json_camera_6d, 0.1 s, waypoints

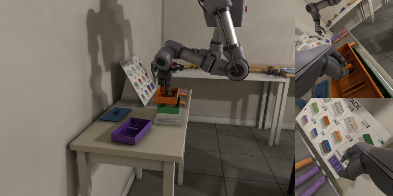R 71 -172 1717, 2 95 30, -98 8 -17, 13, tips 14 27 125, 22 66 125, 5 43 74, -11 40 66, -27 37 60. L 105 -27 1207, -1 96 29, -15 29 -95, 7, tips 14 -35 124, 21 -57 126, 5 -58 125, -12 -42 56, -28 -40 51. Base. Camera 455, 0 -96 -29
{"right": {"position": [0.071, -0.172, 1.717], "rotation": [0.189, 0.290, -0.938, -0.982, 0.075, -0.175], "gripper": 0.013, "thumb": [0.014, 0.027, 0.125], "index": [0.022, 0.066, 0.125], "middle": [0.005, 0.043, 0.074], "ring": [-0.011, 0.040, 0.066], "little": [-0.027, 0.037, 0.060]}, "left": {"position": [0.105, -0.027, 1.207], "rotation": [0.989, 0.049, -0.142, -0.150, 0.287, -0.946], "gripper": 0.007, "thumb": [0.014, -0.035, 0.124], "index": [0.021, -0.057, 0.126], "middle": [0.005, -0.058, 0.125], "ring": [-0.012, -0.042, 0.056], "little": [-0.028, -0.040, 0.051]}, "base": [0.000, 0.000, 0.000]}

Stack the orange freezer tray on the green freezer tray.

{"right": {"position": [0.070, -0.172, 1.717], "rotation": [0.189, 0.289, -0.938, -0.982, 0.075, -0.175], "gripper": 0.013, "thumb": [0.014, 0.027, 0.125], "index": [0.022, 0.066, 0.125], "middle": [0.005, 0.043, 0.073], "ring": [-0.012, 0.040, 0.064], "little": [-0.027, 0.037, 0.059]}, "left": {"position": [0.105, -0.027, 1.207], "rotation": [0.988, 0.049, -0.146, -0.154, 0.284, -0.946], "gripper": 0.000, "thumb": [0.017, -0.051, 0.119], "index": [0.020, -0.048, 0.122], "middle": [0.005, -0.052, 0.122], "ring": [-0.012, -0.042, 0.056], "little": [-0.027, -0.039, 0.051]}, "base": [0.000, 0.000, 0.000]}
